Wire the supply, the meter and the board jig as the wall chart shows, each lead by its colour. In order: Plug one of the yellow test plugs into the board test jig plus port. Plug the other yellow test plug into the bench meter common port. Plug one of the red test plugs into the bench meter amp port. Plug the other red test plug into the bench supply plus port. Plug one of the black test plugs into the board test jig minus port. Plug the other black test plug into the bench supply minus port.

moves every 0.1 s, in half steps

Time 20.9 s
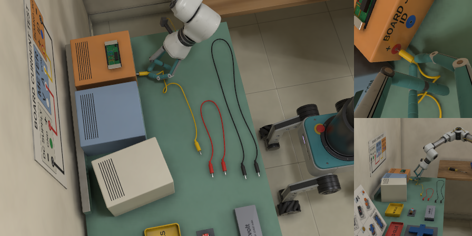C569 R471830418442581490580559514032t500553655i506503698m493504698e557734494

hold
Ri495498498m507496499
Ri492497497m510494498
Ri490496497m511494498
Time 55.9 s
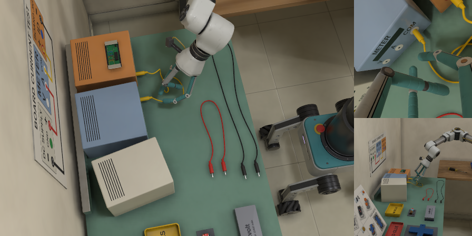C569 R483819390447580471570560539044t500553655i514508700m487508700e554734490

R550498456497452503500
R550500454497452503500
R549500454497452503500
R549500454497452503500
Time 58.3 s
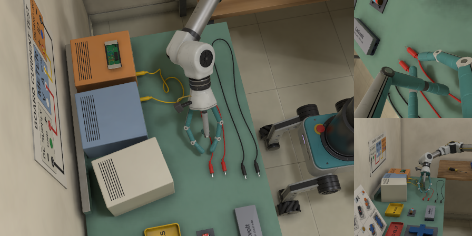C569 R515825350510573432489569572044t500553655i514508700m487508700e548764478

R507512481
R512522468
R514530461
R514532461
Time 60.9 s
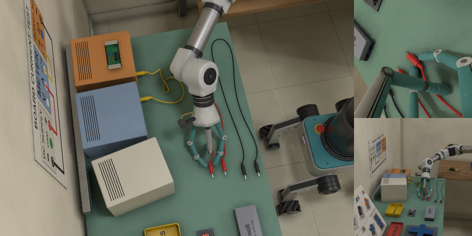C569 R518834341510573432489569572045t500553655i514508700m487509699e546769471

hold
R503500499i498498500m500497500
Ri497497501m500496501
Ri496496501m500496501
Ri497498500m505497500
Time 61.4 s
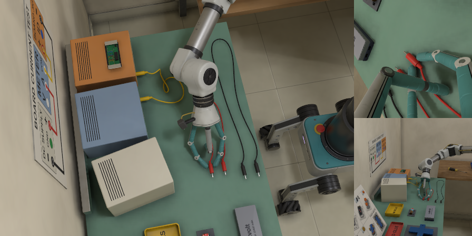C569 R518835341510573432489569572041t500553655i512506700m486505700e546769471

Ri494497500m507498500
Rm507498499
Ri493498499m509499498
Ri490498498m511500498
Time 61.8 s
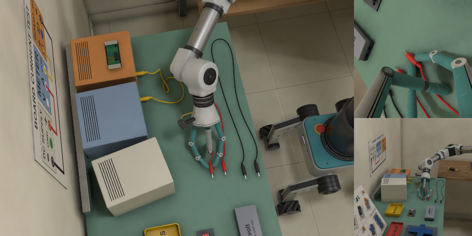C569 R518835341510573432489569572037t500553655i510504701m490504701e546769471

Ri488498496m512501497
Ri487500496m514501496
Ri487501496
Ri486501496
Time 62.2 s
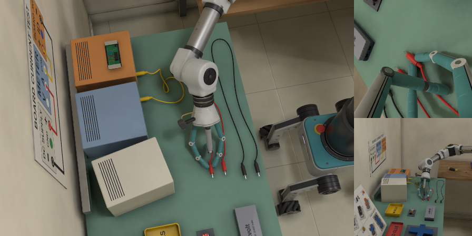C569 R518834341510573432489569572037t500553655i510505701m491504701e546769471

hold
hold
R503486499500504500500e499486504
R503470499500508500500
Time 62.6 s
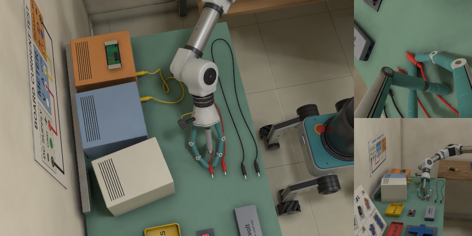C569 R518834341510573432489569572037t500553655i510506701m491505701e546768471

R504446501500516500500
R502432505499524502500
R495434515500534500500
R487444525500540500500
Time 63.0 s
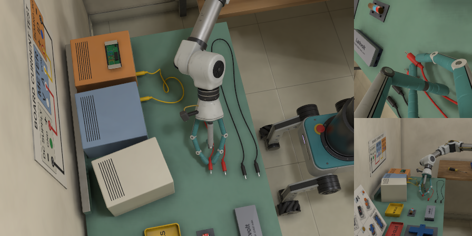C569 R517825342501573431498569573038t500553655i509506701m491506701e546759475

R481462536500544500500
R476478542500548500500
R475490546500548500500
R473496546500548500500
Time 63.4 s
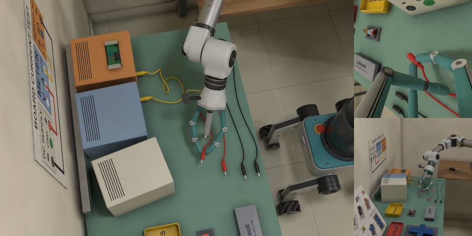C569 R512821348486573433515569571038t500553655i509506701m491506701e548747481

R473498546500548500500e511424504
R473498546500548500500e511428500
R473498546500550500500e510440497
R470500547501550498500
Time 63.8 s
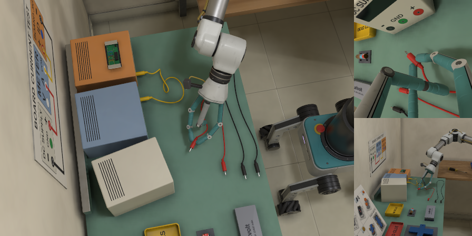C569 R506821358466572440535569563038t500553655i509507701m491506701e550735481

R468500546501550498500
R467498543500550500500
R467498543502550501500
R469498544501550503500
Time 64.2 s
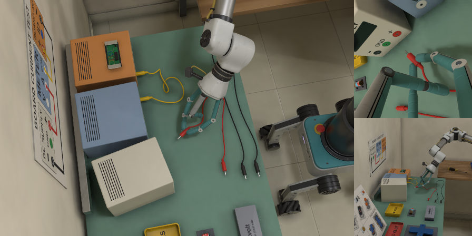C569 R499821366451572452552569550038t500553655i509507701m491506701e551733482

R469498544501550503500e495500490
R470498542499550502500
R466498541500548500500
R465502538500546500500
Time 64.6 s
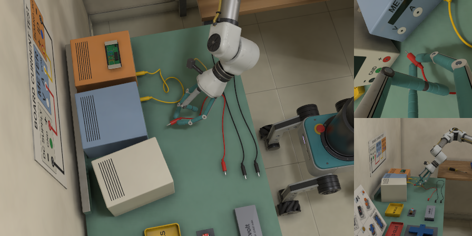C569 R493821374440572465562569536038t500553655i509507701m491506701e550734479

R462508533502542501500
R463514527502538501500
R463520519502532501500
R465524515500526500500e487516470
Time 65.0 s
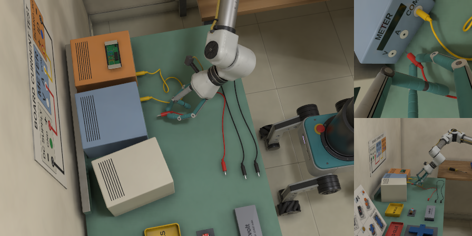C569 R486823380434572481569569520038t500553655i509507701m491506701e548736475

R471522509499520502500
R477518504499514502500
R487510502
hold
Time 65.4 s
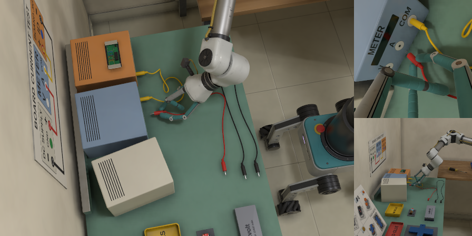C569 R481827383431572488571569512038t500553655i509507701m491506701e546738471

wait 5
R503496499
hold
hold
R498496499500498500500
R494496500500496500500
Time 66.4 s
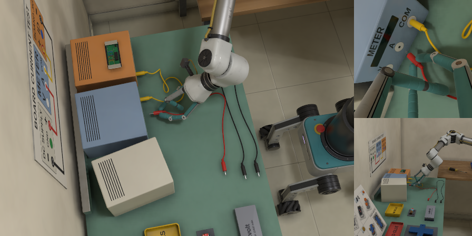C569 R481827383431572489571570512038t500553655i509507701m491506701e546738471

R489496500500494500500
R488496498500492500500
R486496497499492502500
R482496496499494502500
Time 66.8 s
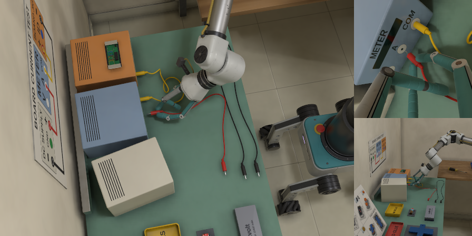C569 R478827383432572486570570515038t500553655i509507701m491506701e546738473

R481496495
R479496494500498500500
R481496493
R483496494
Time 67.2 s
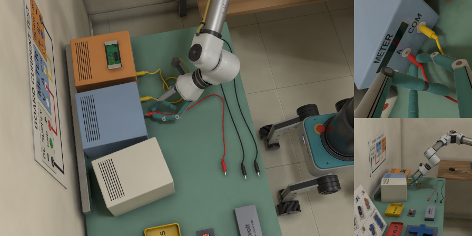C569 R475827382432572484570570516039t500553655i509508701m491507701e546739472

R487496495
hold
hold
hold
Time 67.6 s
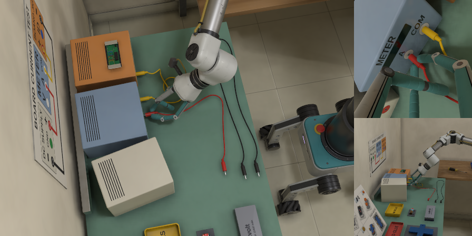C569 R474826382432572484570570516040t500553655i509509701m491509701e546739472

Ri504502500m495503500
Ri505503500m495503499
Ri506503500
Ri502500500m497501500
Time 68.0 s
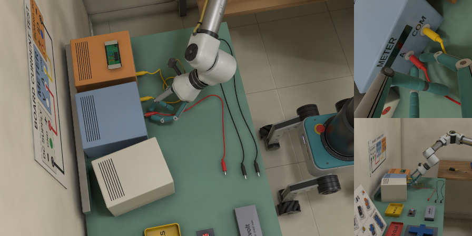C569 R473827382432572484570570516047t500553655i514512701m486511700e546739472

Ri500498499m499499500
R503498499i500497499m499498500
Rm500498499
Ri501499499
hold
hold
Rm499500500
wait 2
R504498499501500496500
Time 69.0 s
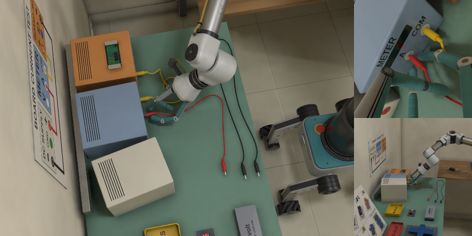C569 R473827382432572484570570516047t500553655i515509700m485509700e546739472

R508500501503500492500
R510500502503502491500
R513502500504502489500
R513502500503502486500
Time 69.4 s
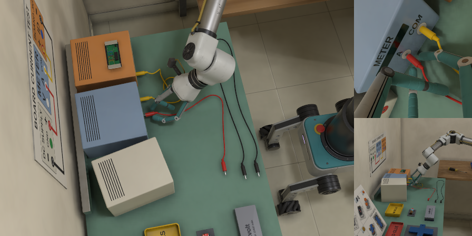C569 R474827382435575486573566516047t500553655i515509700m485509700e546739471

R513502500503502486500e499496496
R510500502503502486500
R510500502
R506500500503500492500
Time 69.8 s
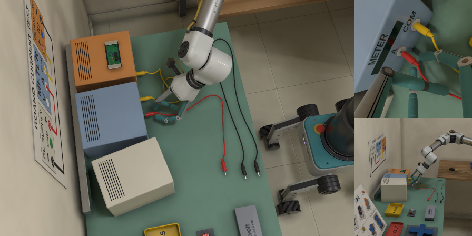C569 R476828383441580488578560517047t500553655i515509700m485509700e546738470

R504500499501500496500
R503498499
hold
hold
Ri489493498m511493498
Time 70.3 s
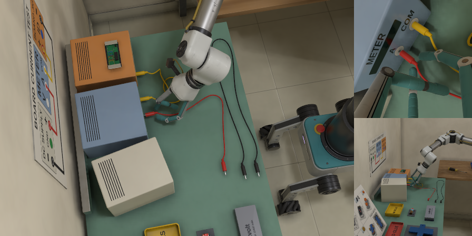C569 R477829383443581488579559517047t500553655i515509700m485509700e546738470

hold
Ri491494499m510494499
Ri492496499m510495499
Ri488495497m512494498
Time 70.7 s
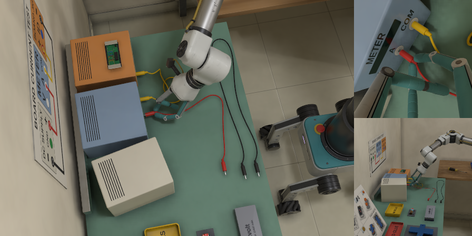C569 R477829383443581488579559517034t500553655i508503700m492504700e546738470

Ri485494494m514493495
Ri482494493m517493493
Ri481495493
Ri481497493m518495493
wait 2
R495496496
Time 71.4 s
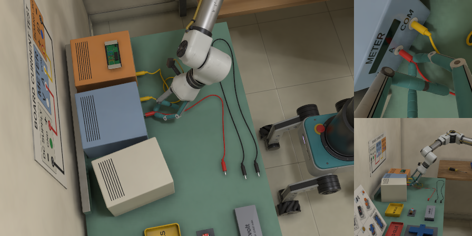C569 R477829383443581488579558517033t500553655i507502700m493503700e546738470

R491494495
R488492493
R484492492
R481494493
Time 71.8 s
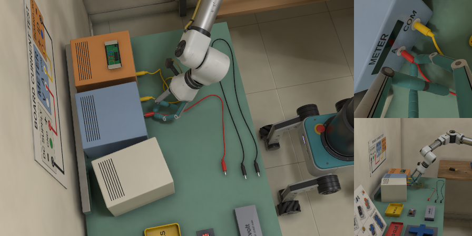C569 R476828382443581488580558517035t500553655i506506700m493506700e546738470

R481494493
R479494494
R479494494
Ri482490492m518488492
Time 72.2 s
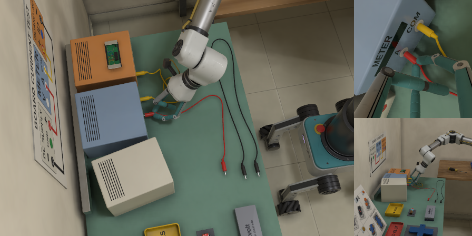C569 R475827382444582488580558517039t500553655i506510700m493511701e545738469

R482496496i485489494m515488494
Ri485490494m515489494
R484498496m515488494
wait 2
R486498497
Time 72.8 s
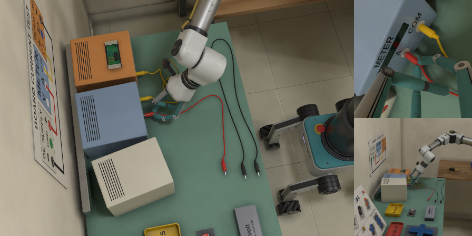C569 R474827382444582488580558517042t500553655i507512700m493512701e545738468

R486496497
hold
hold
R484496496
